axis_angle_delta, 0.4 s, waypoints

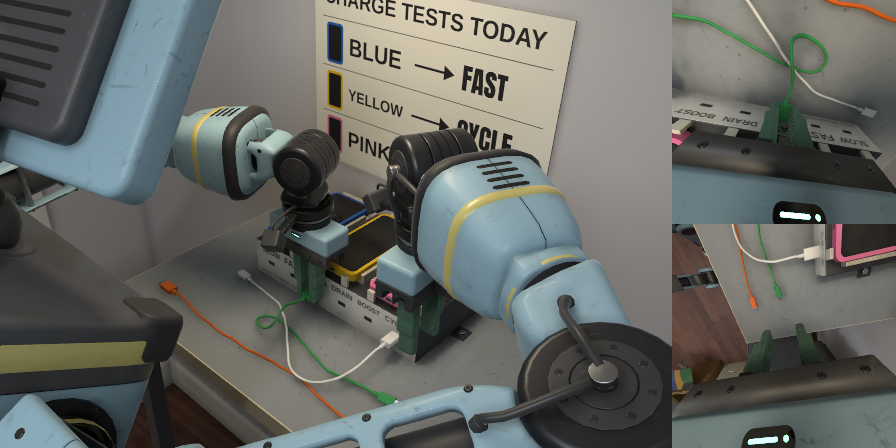R 477 -229 982, 0 0 -100, 100 2 0, 33. L 540 5 888, 0 0 -100, 2 100 0, 15. Base. Camera -10 -540 1476, 63 57 -52, 67 -74 0

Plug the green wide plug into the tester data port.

right position: -0.1 0.1 0.0
left position: -0.1 0.0 0.0; rotation: 0.67 0.59 0.45 0.3; gripper: 2.6
base: 0.0 0.0 0.0
